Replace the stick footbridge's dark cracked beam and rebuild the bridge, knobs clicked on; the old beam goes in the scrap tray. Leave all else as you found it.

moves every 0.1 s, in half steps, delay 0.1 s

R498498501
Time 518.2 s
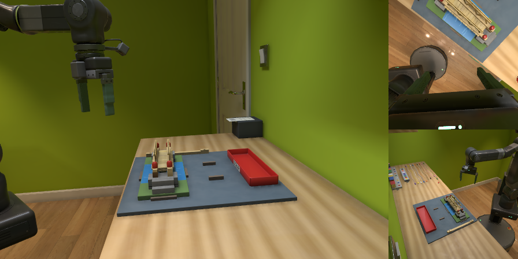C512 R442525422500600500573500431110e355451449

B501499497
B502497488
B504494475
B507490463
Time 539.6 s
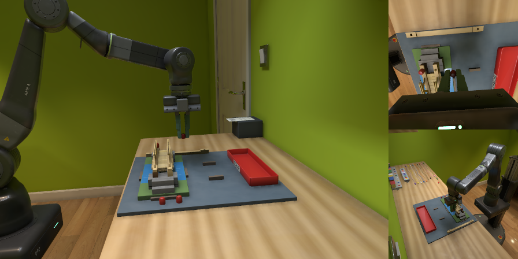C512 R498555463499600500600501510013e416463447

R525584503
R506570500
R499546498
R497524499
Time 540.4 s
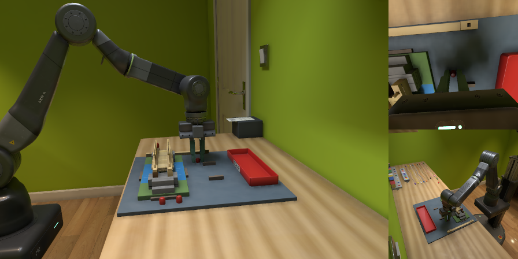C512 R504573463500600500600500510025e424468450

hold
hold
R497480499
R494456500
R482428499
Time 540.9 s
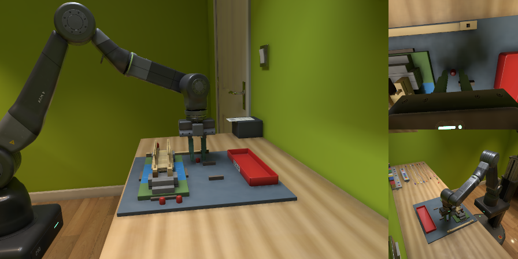C512 R503569463500600500600500510025e422467450

R466412497
R437422494
R412446491
R398472490
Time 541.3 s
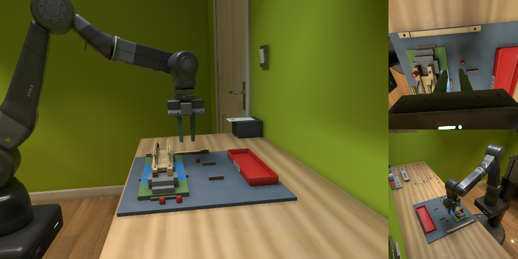C512 R491553462500600500600500510025e407458445

R396490489
R416498491
R446500494
R475500497
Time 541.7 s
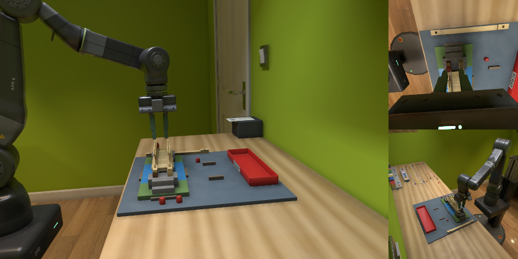C512 R473552461500600500600500510025e392452440

hold
hold
hold
R497500499
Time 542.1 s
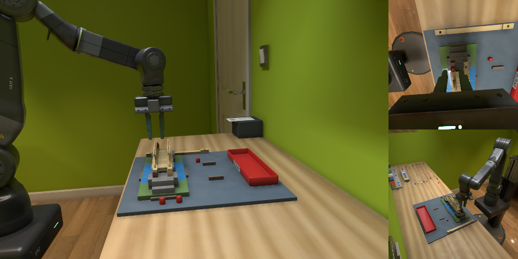C512 R472552461500600500600500510025e392452440

R497504499
R498512501
R500520500
R500524500
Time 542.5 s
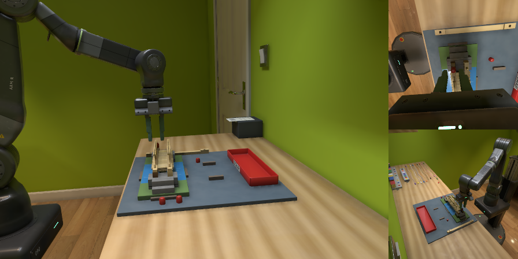C512 R472555461500600500600500510025e393453441

R499522498
R497514499
R497506499
R500502500
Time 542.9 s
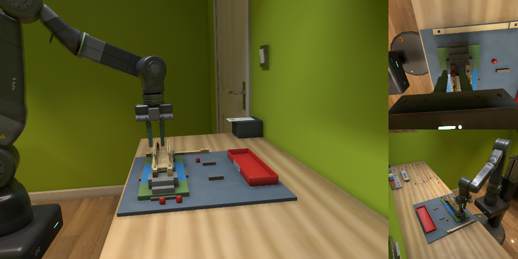C512 R472558461500600500600500510025e395453441

hold
hold
R497498499500500500475
hold
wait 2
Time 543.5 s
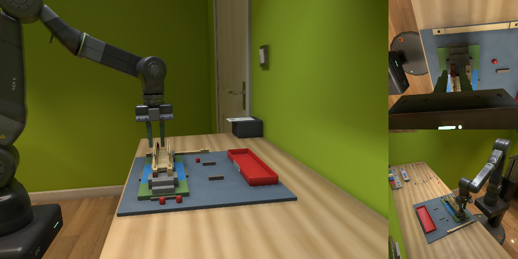C512 R472559461500600500600500510022e395453442

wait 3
R499496498
R499494498
R499490498
hold
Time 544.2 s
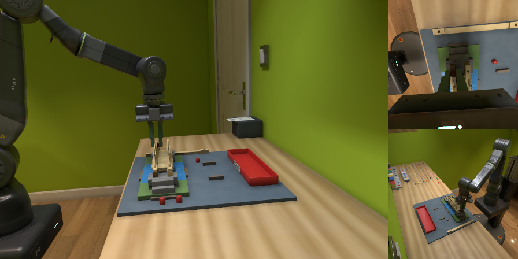C512 R472558461500600500600500510013e394453441

R498496501
hold
hold
R499500498
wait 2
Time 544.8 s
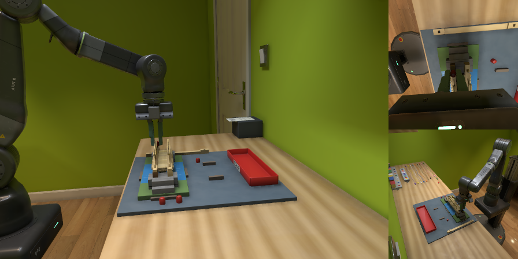C512 R472557461500600500600500510013e394453441

R499500498
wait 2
R498486501
R494474507
R474476532
R457492559
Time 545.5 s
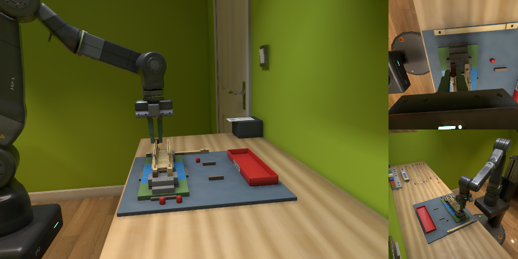C512 R471554462500600500600500510013e391452441

R450516568
R454542562
R471566540
R488576518502500499500
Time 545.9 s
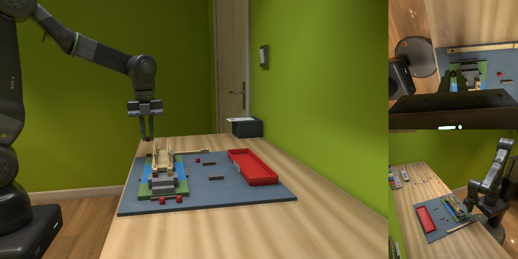C512 R461560476500600499599500510013e391453446

R497564503
R497542499
R499522498
R499512498500500500512
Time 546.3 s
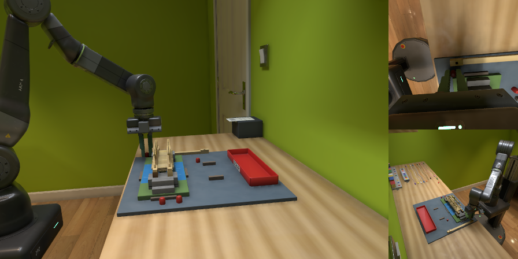C512 R461572477500600500600500510013e395454449

hold
hold
hold
hold
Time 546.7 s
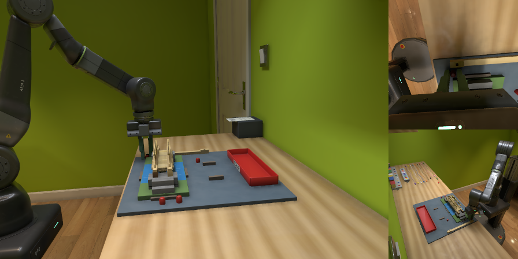C512 R461573477500600500600500510025e396455450

hold
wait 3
R499484498
R499464498502500499496
R502438488
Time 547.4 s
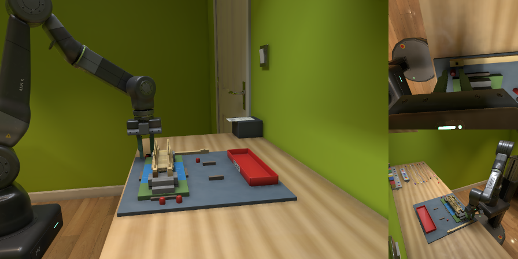C512 R461571477500600500600500510025e395455449

R506420478
R511418459
R517428441
R522446424
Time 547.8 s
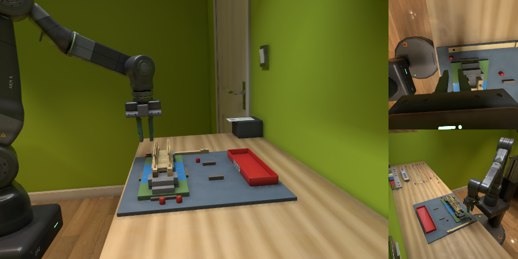C512 R463555470500600501600500510021e388452442

R529466412
R530486405498500501500
R530496405
R529498408
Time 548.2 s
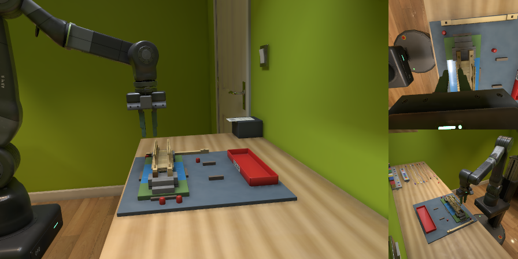C512 R470548449500600500600500510021e387451435

R527500413
R520500433
R512500456
R505500481
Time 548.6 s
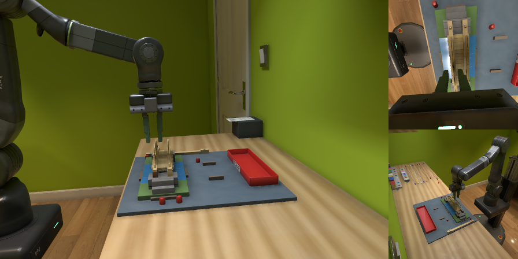C512 R474548435500600500600500510021e390451433

R500500496
R498498501
hold
hold
hold
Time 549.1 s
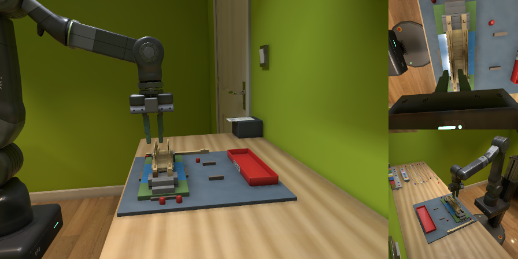C512 R475548433500600500600500510021e391451433

hold
R498498501
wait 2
R498500501
hold
R498506501
R498514501
R497522499
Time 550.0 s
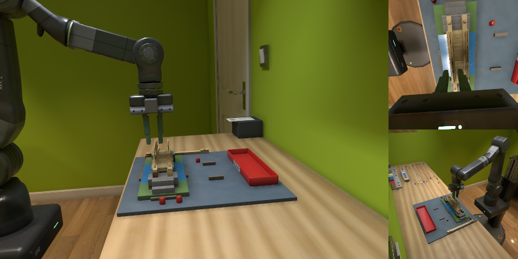C512 R475550433500600500600500510021e391451433

R497526499
R500524500
R500516500
R498508501
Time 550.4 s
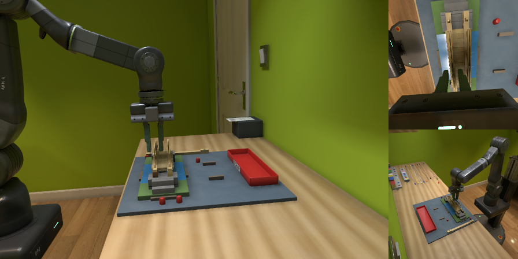C512 R475555433500600500600500510021e393452433

hold
hold
R499498498500500500479
hold
hold
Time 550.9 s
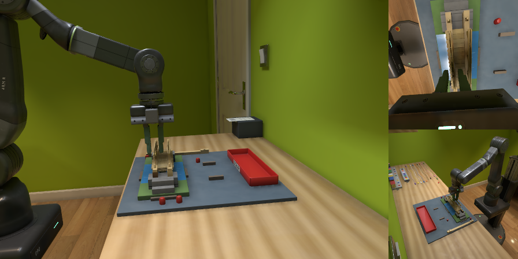C512 R475555433500600500600500510018e394452433

hold
R498498501
R498492501
R498484501
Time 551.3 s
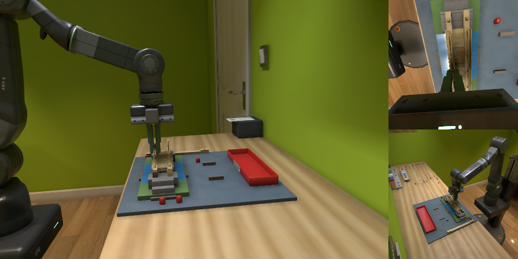C512 R475555433500600500600500510005e393452433

R500476500
R498472501
R497482499
hold
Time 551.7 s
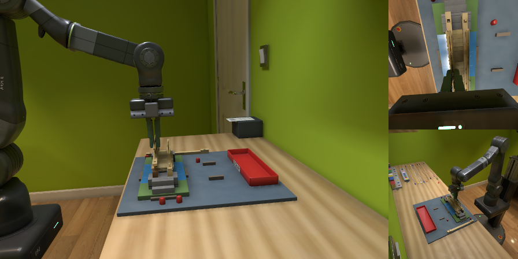C512 R475550434500600500600500510005e391451433

hold
hold
R484496498
R466496497
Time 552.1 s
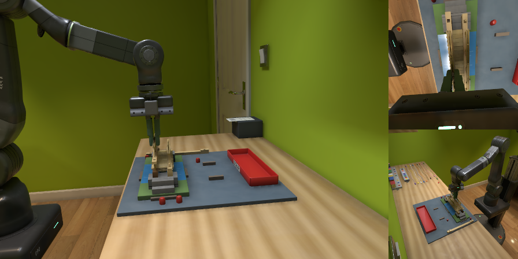C512 R473550433500600500600500510005e390451433

R444510495
R430530494
R446556494
R471576497
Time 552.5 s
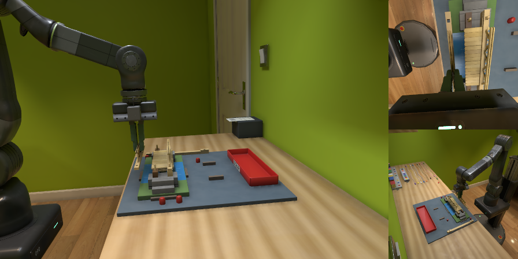C512 R461556432500600500600500510005e382450431

R488568498
R496544500
R498524501
R498512501500500500516
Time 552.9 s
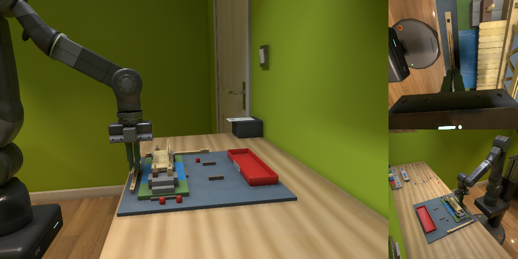C512 R460568432500600500600500510005e388451433

R500504500
hold
hold
hold
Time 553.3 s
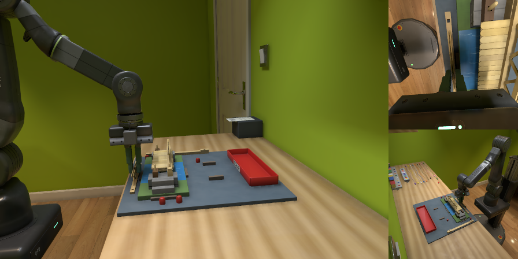C512 R460568432500600500600500510021e389451433

hold
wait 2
R500486500
R500466500
R506442500
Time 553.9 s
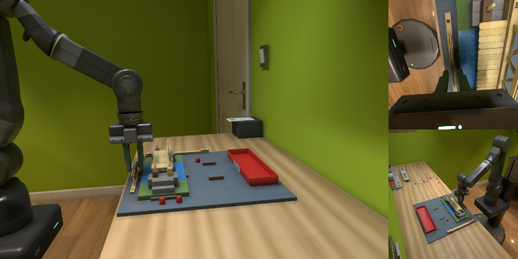C512 R460565432500600500600500510021e386450432

R518424501
R539424505
R561438507
R578466506
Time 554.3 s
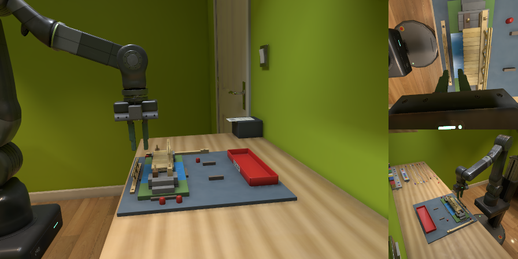C512 R468549433500600500600500510021e386450432

R583490507
R565500505
R541500505
R519498503
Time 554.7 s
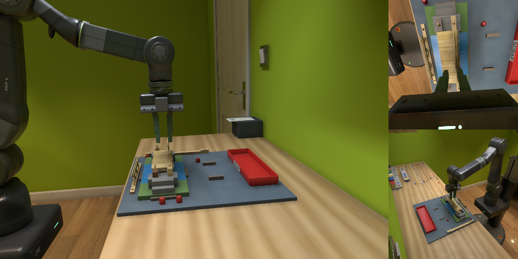C512 R482548434499600500600501510021e396453434

hold
R497500499
hold
hold
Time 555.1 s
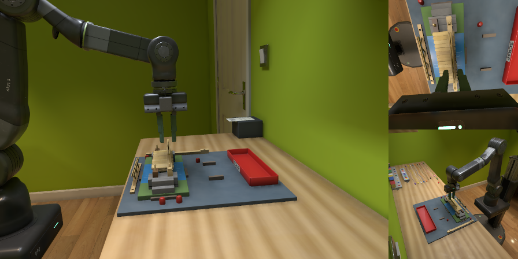C512 R484548434500600500600500510021e399454434

hold
R498510501
R497520499
R499526498
R499524498
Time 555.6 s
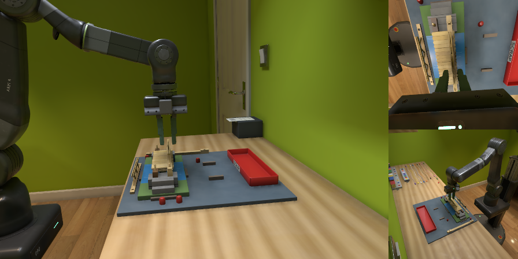C512 R483551434500600500600500510021e400454434

R498518501
R498512501
R498506501
hold
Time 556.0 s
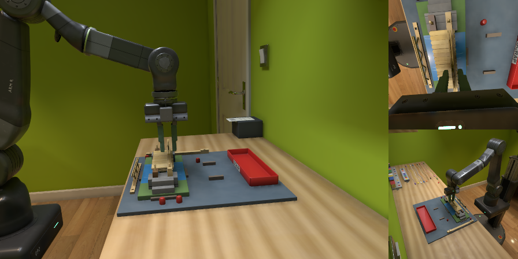C512 R484555434500600500600500510021e401454435

hold
R497498499499500498479
hold
hold
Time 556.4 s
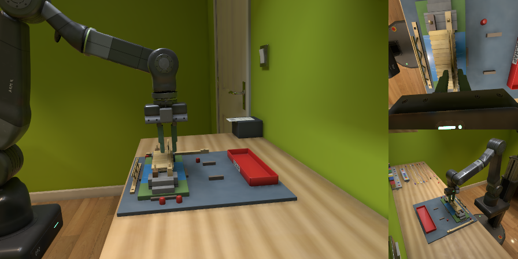C512 R483555434500600500600500510021e401454435

hold
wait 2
R500498500
R500490500
R498482501
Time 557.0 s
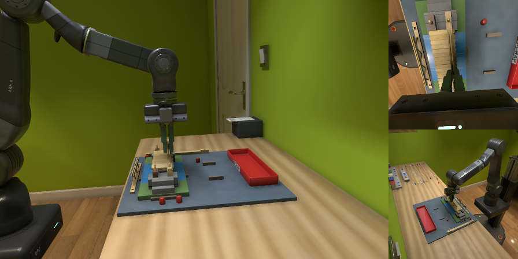C512 R484555434500600500600500510005e401454435

R498476501
R497474499
R497482499
hold
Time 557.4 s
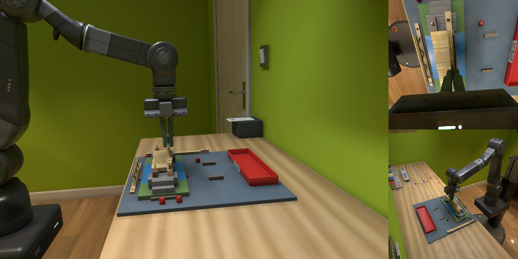C512 R484550434500600500600500510005e399454434

hold
R513496501
R531496502
R554512504501500502500
